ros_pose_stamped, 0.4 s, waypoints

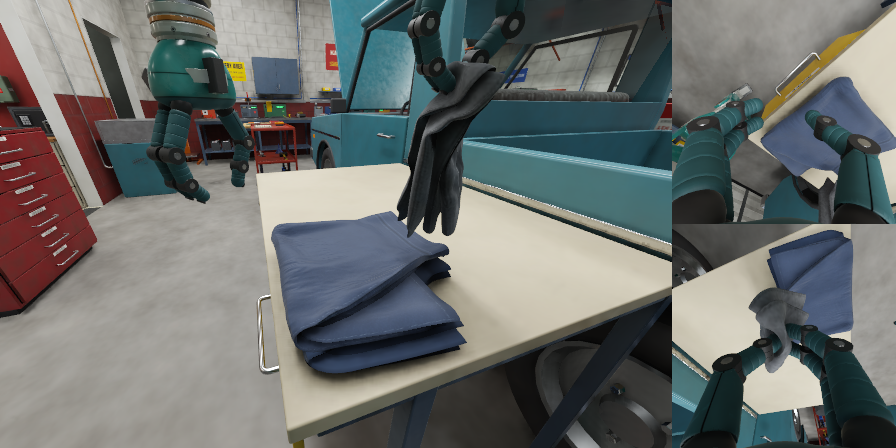R 486 -118 1100, 15 0 -99, -3 100 0, 0, tips 0 -9 145, 12 8 147, -12 7 147. L 507 156 982, -1 0 -100, 88 -47 -1, 46, tips 0 32 145, 12 -31 147, -12 -31 147. Base. Head 0 26. Camera 200 0 1070, 90 0 -43, 0 -100 0
right_pose: {position: {x: 0.4861, y: -0.1178, z: 1.1002}, orientation: {x: -0.017, y: 0.997, z: 0.001, w: 0.073}}
right_gripper: {position: 0.0000}
right_thumb: {thumb_x: 0.0000, thumb_y: -0.0093, thumb_z: 0.1453}
right_index: {index_x: 0.0115, index_y: 0.0076, index_z: 0.1466}
right_middle: {middle_x: -0.0115, middle_y: 0.0073, middle_z: 0.1467}
left_pose: {position: {x: 0.5073, y: 0.1556, z: 0.9824}, orientation: {x: -0.859, y: -0.512, z: 0.003, w: 0.002}}
left_gripper: {position: 0.0463}
left_thumb: {thumb_x: 0.0000, thumb_y: 0.0324, thumb_z: 0.1455}
left_index: {index_x: 0.0115, index_y: -0.0310, index_z: 0.1467}
left_middle: {middle_x: -0.0115, middle_y: -0.0311, middle_z: 0.1470}
base: {forward: 0.0000, left: 0.0000, turn_left: 0.000}
head: {pan: 0.000, tilt: 0.450}

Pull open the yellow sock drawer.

right_pose: {position: {x: 0.4862, y: -0.1184, z: 1.1002}, orientation: {x: -0.017, y: 0.997, z: 0.001, w: 0.073}}
right_thumb: {thumb_x: 0.0000, thumb_y: 0.0216, thumb_z: 0.1263}
right_index: {index_x: 0.0115, index_y: -0.0168, index_z: 0.1332}
right_middle: {middle_x: -0.0115, middle_y: -0.0169, middle_z: 0.1334}
left_pose: {position: {x: 0.5075, y: 0.1548, z: 0.9822}, orientation: {x: -0.859, y: -0.512, z: 0.003, w: 0.002}}
left_gripper: {position: 0.0462}
left_thumb: {thumb_x: 0.0000, thumb_y: 0.0322, thumb_z: 0.1459}
left_index: {index_x: 0.0115, index_y: -0.0314, index_z: 0.1468}
left_middle: {middle_x: -0.0115, middle_y: -0.0316, middle_z: 0.1471}
base: {forward: 0.0028, left: 0.0159, turn_left: -0.003}
